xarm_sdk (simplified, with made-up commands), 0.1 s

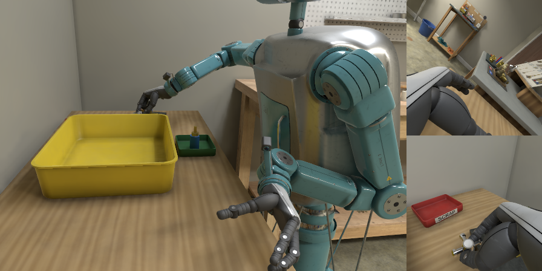R 532 -405 65, 53 37 -77, 58 -81 1, 9, tips 15 29 124, 15 61 125, 6 45 63. L 362 399 78, 88 46 -13, 47 -87 17, 96, tips 15 12 123, 21 -106 124, 4 -106 125. Base. Camera 522 797 390, -19 -93 -33, -98 18 4
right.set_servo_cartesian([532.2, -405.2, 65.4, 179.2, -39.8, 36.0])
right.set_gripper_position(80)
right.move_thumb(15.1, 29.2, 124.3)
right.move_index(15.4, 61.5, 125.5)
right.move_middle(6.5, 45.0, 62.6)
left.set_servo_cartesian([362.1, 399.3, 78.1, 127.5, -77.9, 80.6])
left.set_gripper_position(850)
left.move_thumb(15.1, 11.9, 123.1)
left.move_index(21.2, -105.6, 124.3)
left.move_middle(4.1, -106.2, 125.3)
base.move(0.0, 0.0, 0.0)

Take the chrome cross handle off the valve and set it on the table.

right.set_servo_cartesian([536.9, -375.7, 32.4, 179.9, -39.9, 36.6])
right.set_gripper_position(0)
right.move_thumb(17.1, 45.2, 119.3)
right.move_index(18.4, 45.5, 119.5)
right.move_middle(6.5, 45.1, 62.3)
left.set_servo_cartesian([362.1, 399.5, 78.1, 126.9, -77.9, 81.1])
base.move(-0.1, 0.1, 0.0)
